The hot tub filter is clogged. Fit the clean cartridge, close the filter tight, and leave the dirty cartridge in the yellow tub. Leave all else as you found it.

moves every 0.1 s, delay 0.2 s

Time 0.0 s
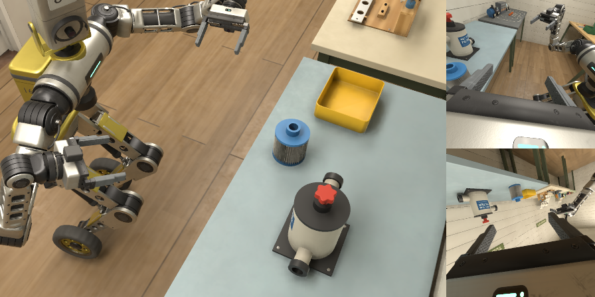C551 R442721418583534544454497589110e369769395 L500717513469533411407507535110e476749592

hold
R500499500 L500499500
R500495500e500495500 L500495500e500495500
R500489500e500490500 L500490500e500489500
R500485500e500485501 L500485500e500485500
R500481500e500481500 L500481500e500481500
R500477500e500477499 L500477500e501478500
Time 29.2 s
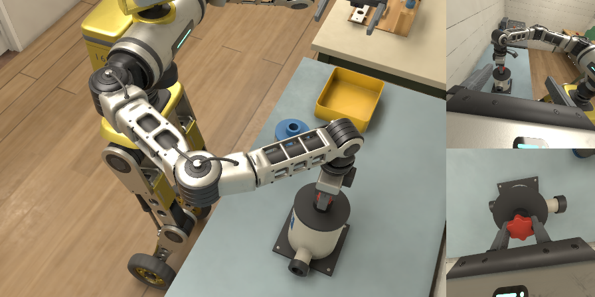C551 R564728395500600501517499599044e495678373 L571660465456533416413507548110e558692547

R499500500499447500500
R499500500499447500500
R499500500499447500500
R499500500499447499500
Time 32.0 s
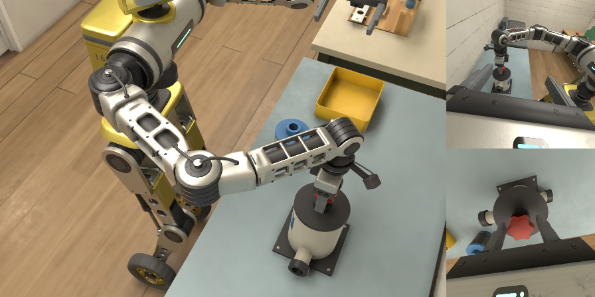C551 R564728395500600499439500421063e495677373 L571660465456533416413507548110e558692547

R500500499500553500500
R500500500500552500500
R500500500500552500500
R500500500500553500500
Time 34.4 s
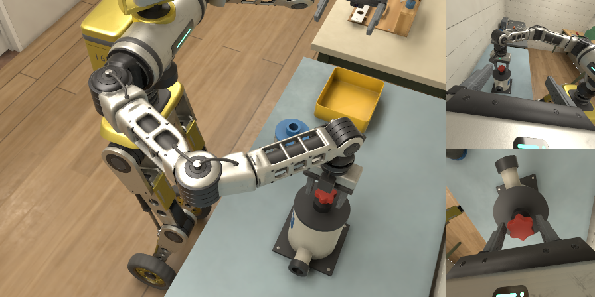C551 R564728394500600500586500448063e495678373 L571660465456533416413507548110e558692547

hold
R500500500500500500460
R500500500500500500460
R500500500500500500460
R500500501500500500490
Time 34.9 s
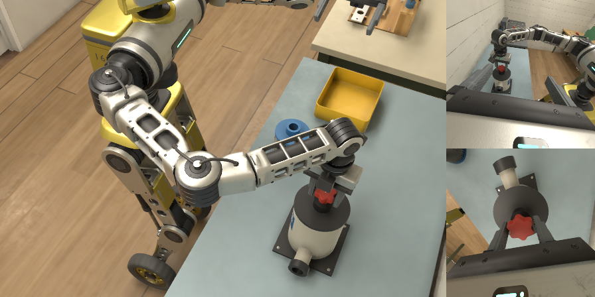C551 R564728394500600500585500448044e495678373 L571660465456533416413507548110e558692547

R500500501500488500490
R500500500500466500490
R500500500500452500500
R500500501500448500500
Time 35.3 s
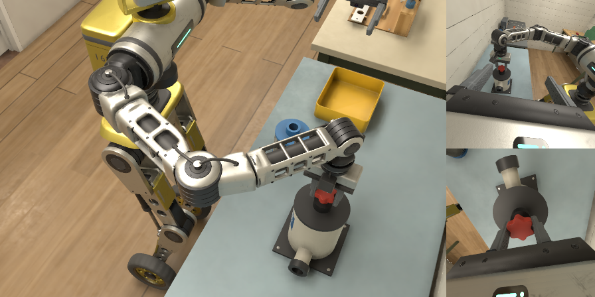C551 R564728394500600500595500469044e495678373 L571660465456533416413507548110e558692547

R499500501500447500500
R499500501500447500500
R499500501500447500500
R499500500500447500500
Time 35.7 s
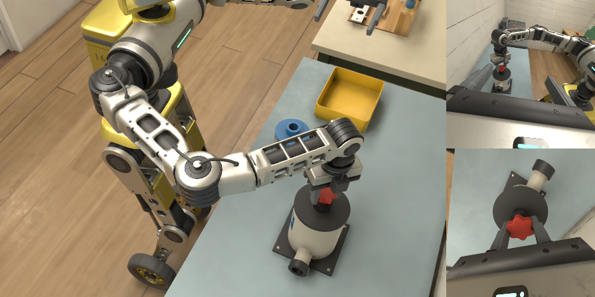C551 R564728394500600500588500547044e495678373 L571660465456533416413507548110e558692547

R499500500499447500500
R499500500499447500500
R499500500499447500500
R499500500499447500500
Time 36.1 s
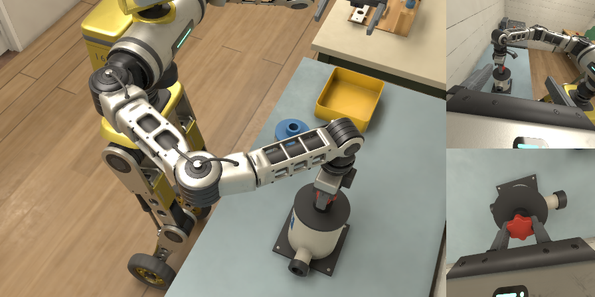C551 R564728394500600500527500596044e495678373 L571660465456533416413507548110e558692547

R499500500499447500500
R499500500499447500500
R499500500499447500500
R499500500499447500500
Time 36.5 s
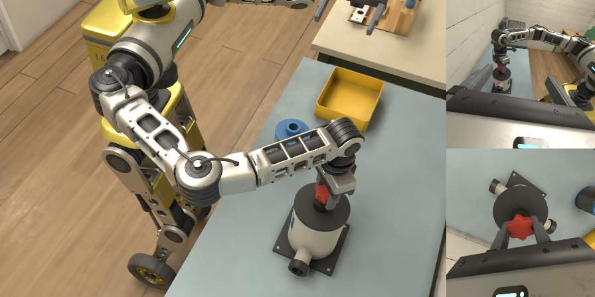C551 R564728395500600500449500586044e495678373 L571660465456533416413507548110e558692547

R499500499499447500500
R499500499499447500500
R499500499499447499500
R499500499499447499500
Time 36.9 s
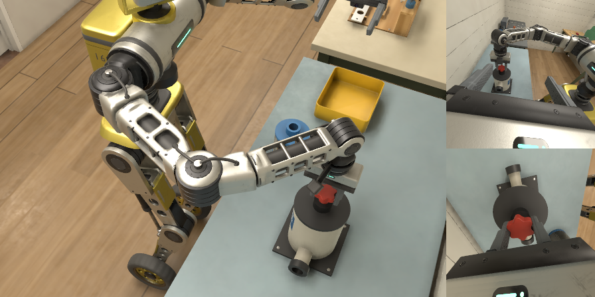C551 R564728395500600500403500523044e495678373 L571660465456533416413507548110e558692547

R500500499499448499500
R500500499500448499500
R500500499500447499500
R500500499500447499500
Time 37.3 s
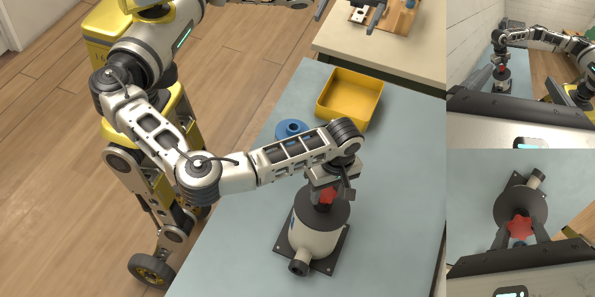C551 R564728395500600500416500446044e495678373 L571660465456533416413507548110e558692547

R500500500500447500500
R500500500500447500500e500497499
R500500500500459500500
R500500500500481500500
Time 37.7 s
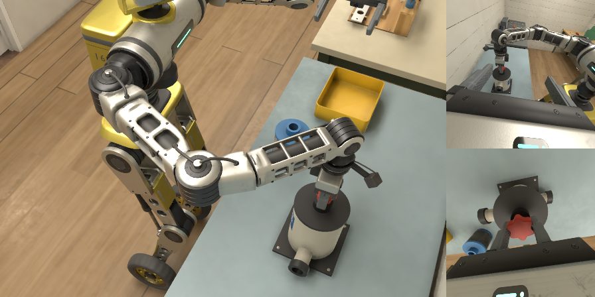C551 R564728395500600500481500402044e495677373 L571660465456533416413507548110e558692547

hold
hold
R500500500500500499519
hold
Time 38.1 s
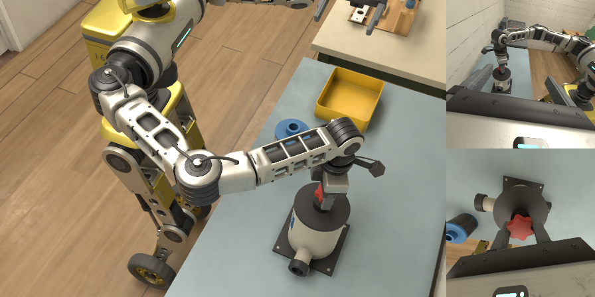C551 R564728395500600500498500400044e495677373 L571660465456533416413507548110e558692547

R500500500500500500500
hold
R500500500500504500500
R500500500500522500500
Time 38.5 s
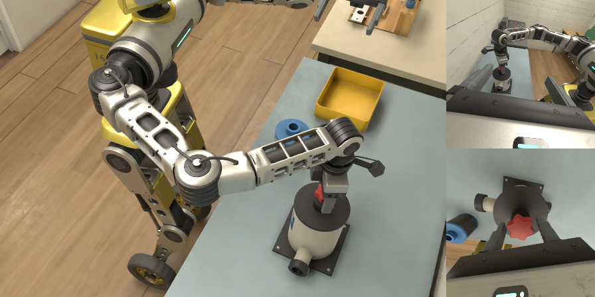C551 R564728395500600500498500400063e495677373 L571660465456533416413507548110e558692547

R500500500500542500500
R500500500500551500500
R500500500500553500500
R500500500500553500500
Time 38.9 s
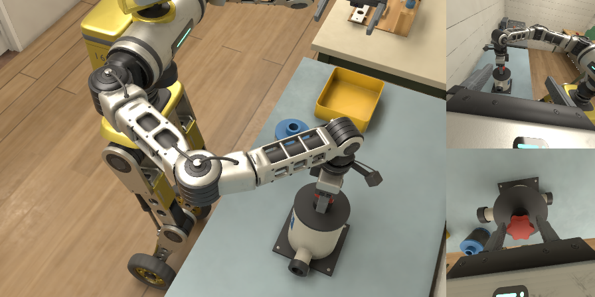C551 R564728394500600500447500415063e495677373 L571660465456533416413507548110e558692547

R500500500500553499500
R500500500500553499500
R500500500501552500500e500498499
R500500500501552500500
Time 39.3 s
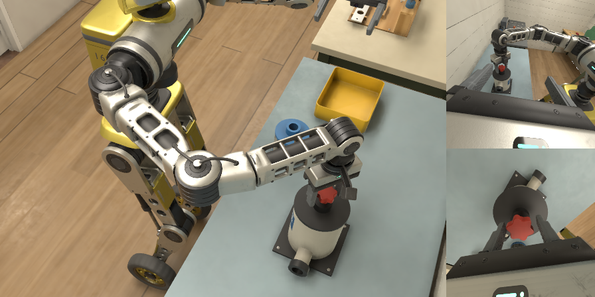C551 R564728395500600499402500479063e495678373 L571660465456533416413507548110e558692547

R500500500500553500500
R500500500500553500500
R500500500500553500500
R500500500500553500500
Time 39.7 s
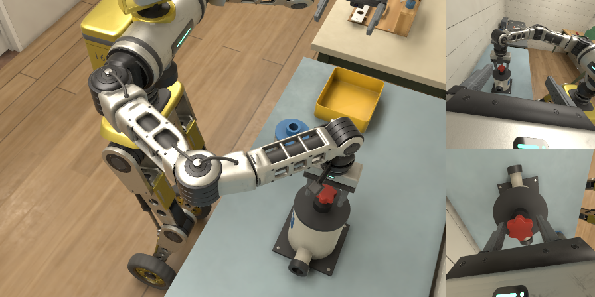C551 R564728394500600500417500556063e495677373 L571660465456533416413507548110e558692547

R500500500500553499500
R500500500500552499500
R500500500500552500500
R500500500500553500500
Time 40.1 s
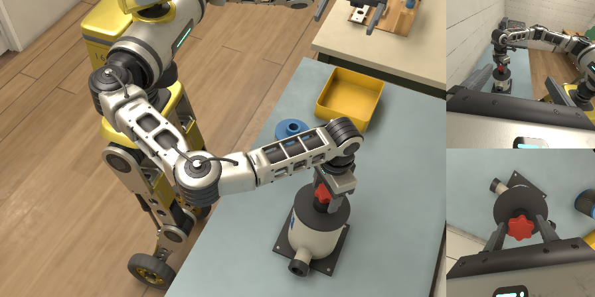C551 R564728395501600500483500599063e495678373 L571660465456533416413507548110e558692547

R500500500500553500500e501497500
R500500500501553500500
R500500500501553500500
R500500500500553500500
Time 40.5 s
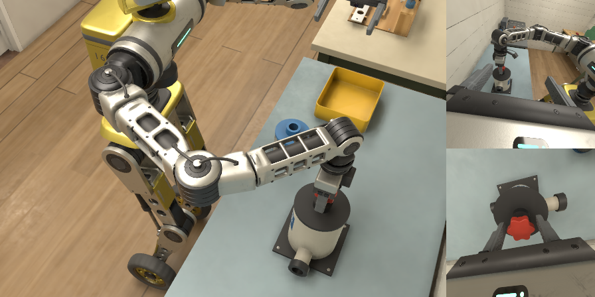C551 R564728395500600500559500580063e495677373 L571660465456533416413507548110e558692547

R500500500500553500500
R500500500500552500500
R500500500500552500500
R500500500500553500500
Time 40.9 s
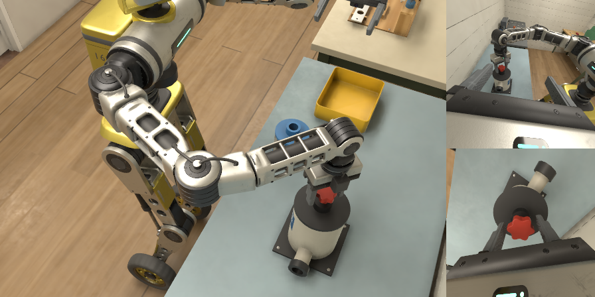C551 R564728394500600500599500513063e495678373 L571660465456533416413507548110e558692547

R500500500500549500500
R500500500500530500500
R500500500500511500500
hold
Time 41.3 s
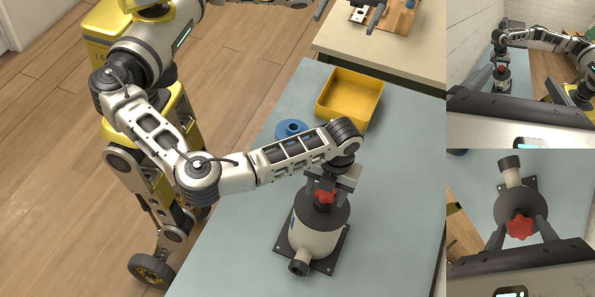C551 R564728394500600500586500450063e495678373 L571660465456533416413507548110e558692547

hold
R500501500500499500460
R500501500500499500460
R500500500500500500460
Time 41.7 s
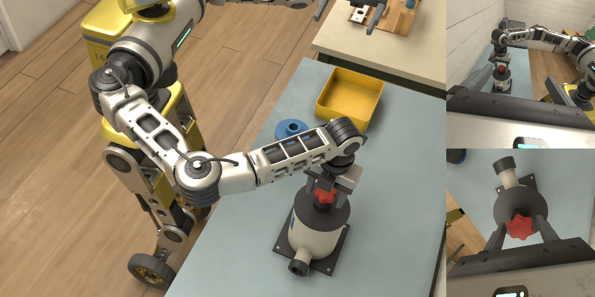C551 R564728395500600500585500448051e495678373 L571660465456533416413507548110e558692547

R500500500500500500490
R500500500500496500490
R500500500500478500490
R500500500500458500500
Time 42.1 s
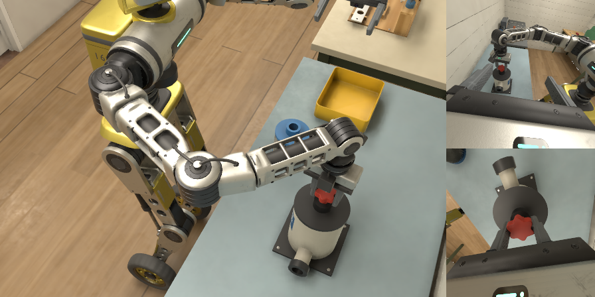C551 R564728394500600500587500450044e495678373 L571660465456533416413507548110e558692547

R500500500500449500500
R499499500500447500500
R499499500500447500500
R499499500500447500500
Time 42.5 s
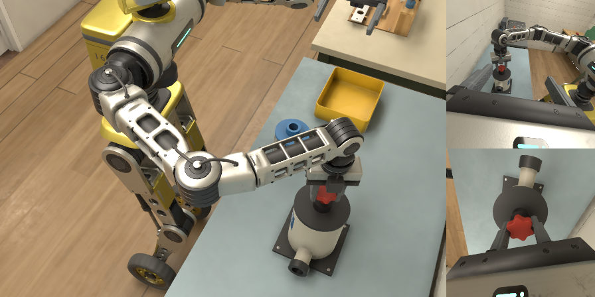C551 R564728394500600500598500519044e495678373 L571660465456533416413507548110e558692547

R499499500500447500500
R499499500499447500500
R499499500499447500500
R499499500499447500500
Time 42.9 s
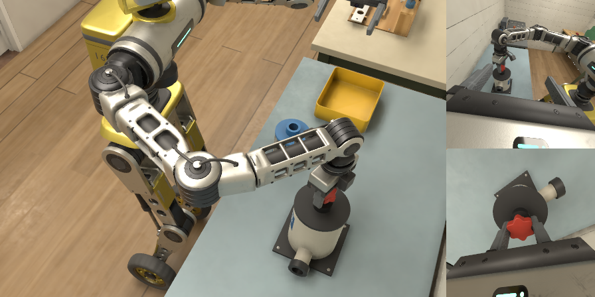C551 R564728395500600500554499584044e495678373 L571660465456533416413507548110e558692547

R499499500499447500500
R499499500499447500500
R499499500499447500500
R499498500499447500500
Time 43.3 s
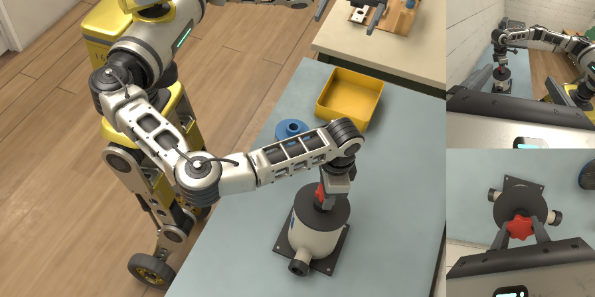C551 R564728395500600501477499597044e495678373 L571660465456533416413507548110e558692547

R499498500499447500500
R499498500499447499500
R499498500499448499500
R500498500499448499500
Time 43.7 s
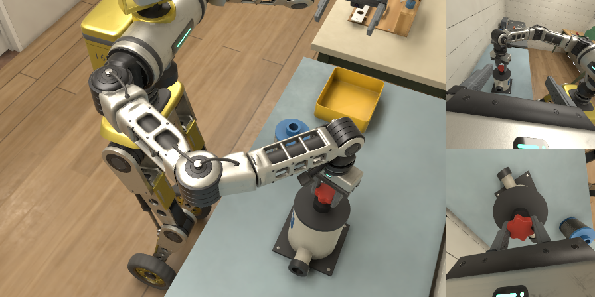C551 R564728395499600501414499551044e495678373 L571660465456533416413507548110e558692547

R500498500499447499500
R500498500500447499500
R500498500500447499500
R500498500500447499500
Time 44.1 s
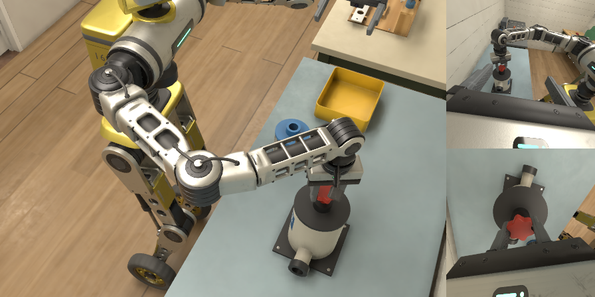C551 R564728395499600500404499474044e496678373 L571660465456533416413507548110e558692547

R500498500500447499500
R500498500500447499500
R500499500500447500500
R500500500500451500500
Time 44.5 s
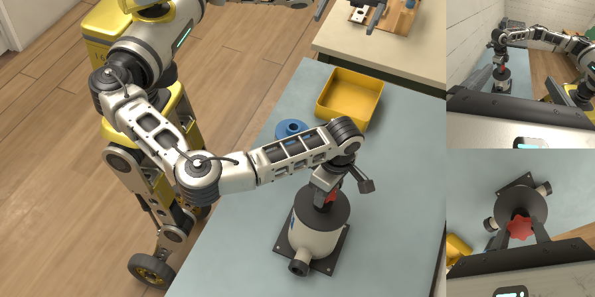C551 R564727395500600500453500412044e495677373 L571660465456533416413507548110e558692547

R500500500500470500500
R500500500500490500500
hold
R500500500
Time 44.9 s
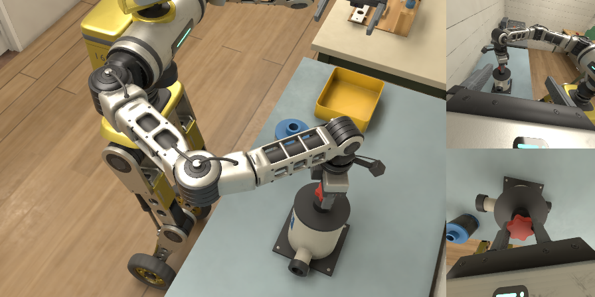C551 R564727395500600500498500400044e495677373 L571660465456533416413507548110e558692547

R500498500 L500501497500499500496
R499488500 L498508484502496500500
R500478498499500500500 L496516469505492500494
R501476489498500497500 L495521458507488501500
R501479479496500494500 L495524453507486501495
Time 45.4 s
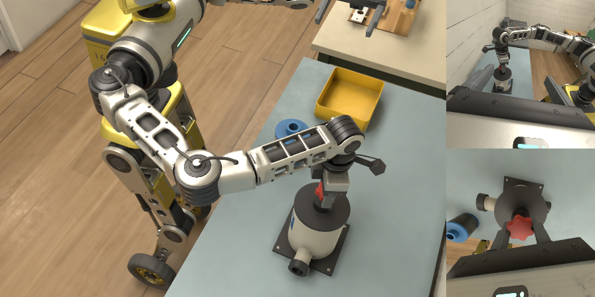C551 R564723395500600500498500400044e495675373 L570662460460535415411506545101e558693545

R497482465495500492500 L495527452507486500500
R493483455494500490500 L495528452508486500495e502502478
R487485452493500488500e463494478 L495529453508485501500e501503475
R482487453492500488500 L495530454507485501494
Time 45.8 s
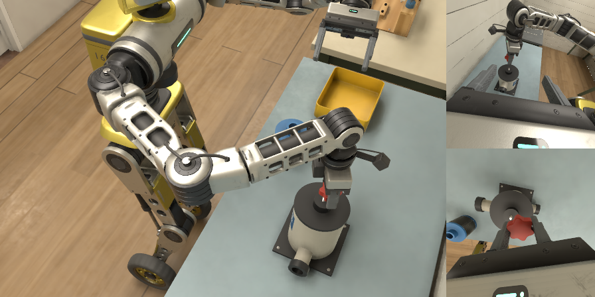C551 R563714383510599494497494400044e487672367 L569674439477545413403501526091e559694537

R476489456492500488500 L495531456507486500500
R471490459493500489500 L496533457508486500495
R466491462493500489500 L496535458508485500500
R463491466493500489500 L496537460507485500495
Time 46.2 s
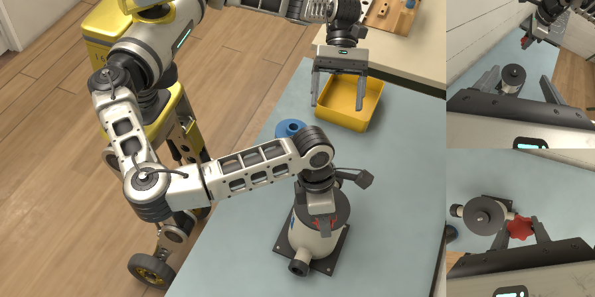C551 R554709363528594483495483402044e467672358 L566687419495554416400498505080e559694525

R460492471493500489500 L497539463507485501500
R459493476493500489500 L497542465508485501495
R464495482494500491500 L497546470508486500500
R471496489496500493500 L498548476507486500496
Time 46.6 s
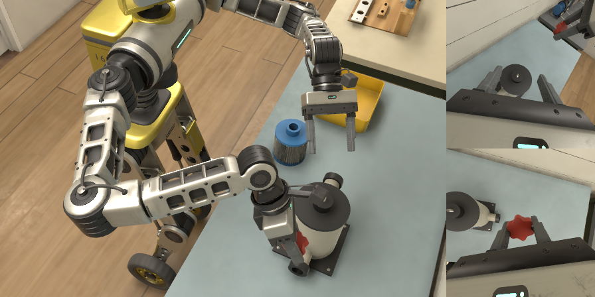C551 R538705348544586473492474404044e440675355 L565704402511564424402497483070e555695509

R485498495497500496500 L501548485506487500500
R496499498499500499500 L501545493506490500500
R500500500 L501536498503494501500
L501524499501498500500
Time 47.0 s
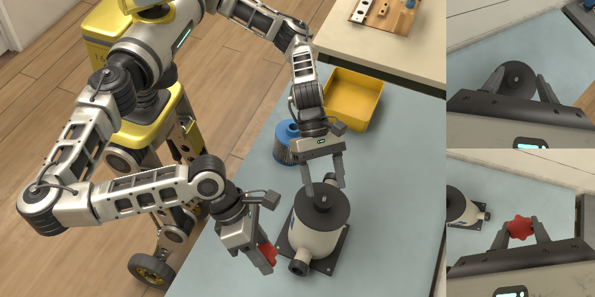C551 R527704344552579468489469406044e429676356 L564724393525571434407500464066e550700499

L500512501
R500500500
hold
hold
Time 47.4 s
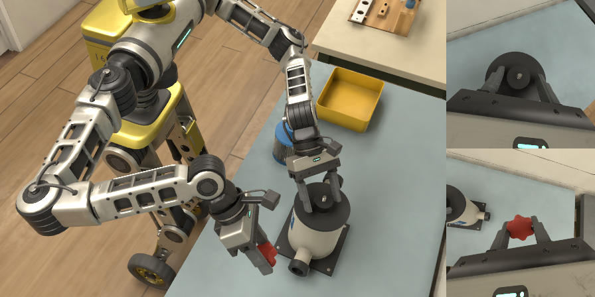C551 R527704344551580468489469405044e429676356 L564733393527572436408500461066e548703499

L501500500500500500460
L501500500500500500460
L500500499500500500460
L497500499500500501490
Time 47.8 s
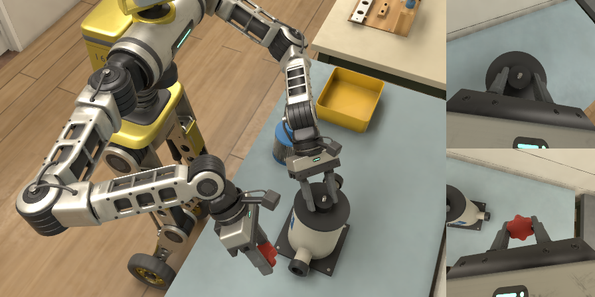C551 R528704344551580468489469405044e429676356 L565733393527572437408501461042e548703499

L497500499500500501490
L497500499500500501490
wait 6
R499500499
hold
R499500500
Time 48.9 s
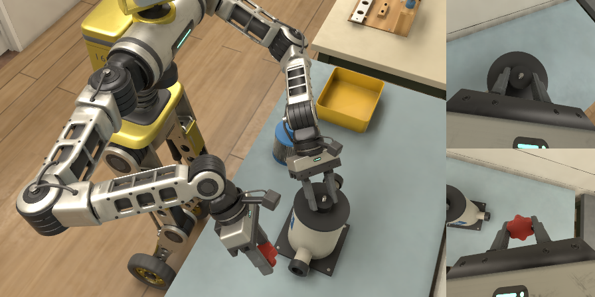C551 R528704344551580468489469405044e429676356 L565733393528572437408501460043e548703499

hold
hold
L497486499
L497472499
L497462499499501500500
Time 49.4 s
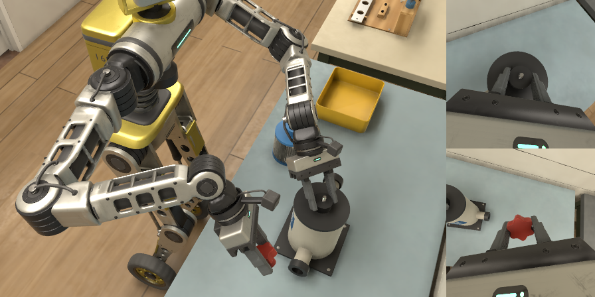C551 R527704344551580468489469405044e429676357 L565733393528573437408501460043e549702499

L499460501
L506463510500499500500
L517468520500497500500
L525475530499497500500
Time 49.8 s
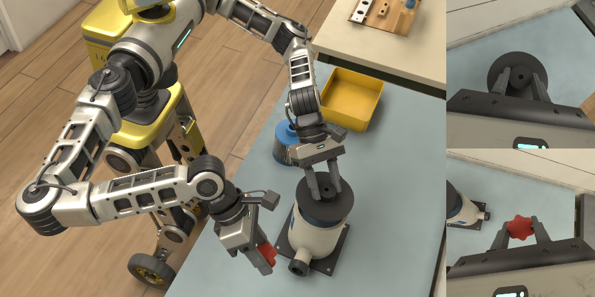C551 R527704344551580468489469405044e429676357 L565718393527572436408500461043e551694499

L530482537500497500500
L532489539500496500500
L532496539500496500500
L532506539500496500500
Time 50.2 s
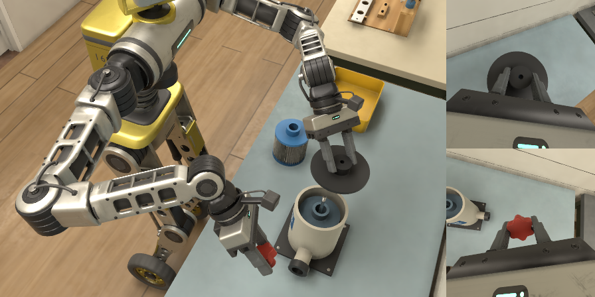C551 R527704344551580468489469405044e429676357 L576708408530572438410500456043e557692512

L531514538500496500500
L527525534500497500500
L523534529500497500500
L518541523500496500500
